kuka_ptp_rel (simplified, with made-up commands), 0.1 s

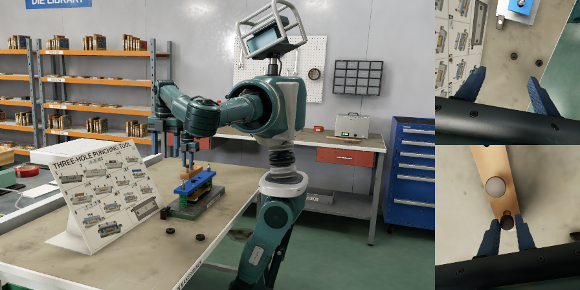R joints 76 45 -97 90 -100 73 -40, 482 -235 69, 0 0 -100, -100 4 0, 25. L joints 76 84 -63 132 -83 100 -43, 311 329 271, 0 0 -100, -100 2 0, 68. Torso joints 473. Base. Camera -254 1420 561, 32 -92 -21, -94 -34 2

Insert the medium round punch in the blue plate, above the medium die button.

R: GRIP(0.0)
